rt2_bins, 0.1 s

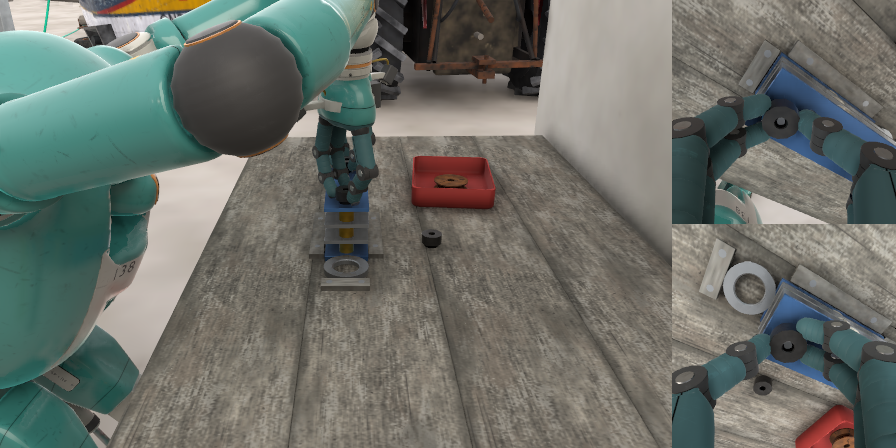R 452 -50 98, -1 4 -100, -55 83 3, 17, tips 0 -16 145, 12 17 146, -12 19 146. L 450 71 97, -1 -4 -100, 55 -84 3, 17, tips 0 17 145, 12 -17 146, -12 -17 145. Base. Camera 476 -784 385, -5 91 -42, 100 4 -2

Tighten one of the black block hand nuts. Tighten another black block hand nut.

0 127 128 128 129 128 108 250 128 122 131 128 131 129 128 133 130 128 128 128 128 127 108 251 128 134 130 128 124 129 128 124 129 128 128 128
